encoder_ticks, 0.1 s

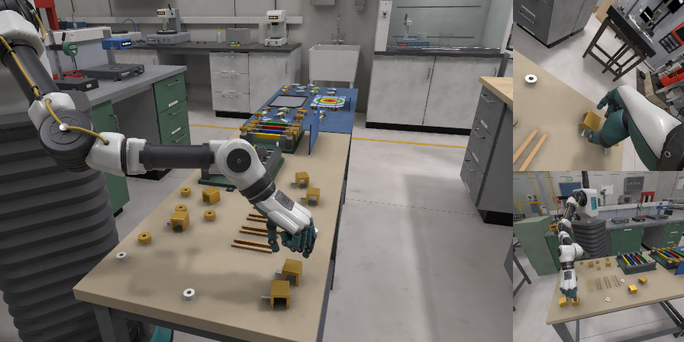R joints 12 49 64 29 -52 33, 428 -675 922, 0 1 -100, 71 -71 0, 30, tips 15 15 124, 15 78 126, 6 43 74, -9 40 66, -21 39 60. Torso joints 459. Base. Camera 90 -1168 1381, 42 80 -43, 88 -47 -1
2185,2609,2780,2376,1453,2427,30,15,15,124,15,78,126,6,43,74,-9,40,66,-21,39,60,459,0,0,2048

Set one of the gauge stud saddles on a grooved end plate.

2207,2597,2735,2355,1470,2427,30,15,16,124,15,78,126,6,44,75,-9,40,66,-20,39,60,459,0,0,2048
